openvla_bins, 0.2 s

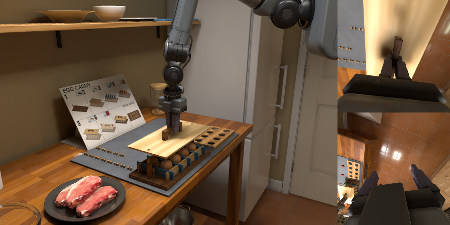R 701 -333 1411, 1 95 30, 100 1 -6, 94. L 15 61 1129, 0 95 31, 84 16 -52, 15. Base. Camera 559, -1 -95 -30

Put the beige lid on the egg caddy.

128 128 128 128 128 128 255 129 135 125 128 128 128 0 128 128 128
